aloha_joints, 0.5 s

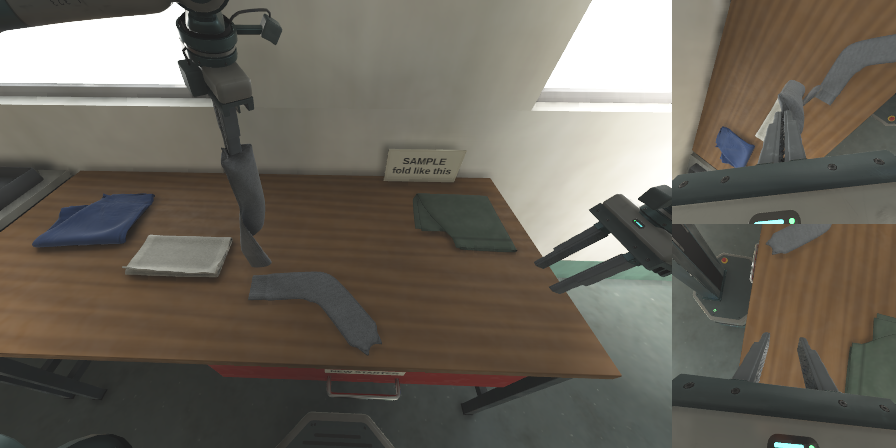R joints 94 89 -91 120 -67 80 -60, 420 -417 1020, 0 42 -91, 100 0 0, 46. L joints 121 38 -97 111 -80 100 20, 574 218 1204, 24 20 -95, -73 -61 -31, 3. Torso joints 721. Base. Head 2 46. Camera 135 1 1447, 69 3 -72, 4 -100 0
[2.110, 0.665, -1.685, 1.937, -1.398, 1.744, 0.357, 0.02, 1.648, 1.553, -1.590, 2.087, -1.167, 1.400, -1.056, 0.36, 0.721, 0.000, 0.000, 0.000, 0.035, 0.803]

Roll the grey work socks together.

[2.081, 0.611, -1.668, 1.868, -1.488, 1.698, 0.147, 0.00, 1.648, 1.553, -1.590, 2.087, -1.166, 1.400, -1.056, 0.36, 0.721, 0.000, 0.000, 0.000, 0.038, 0.804]
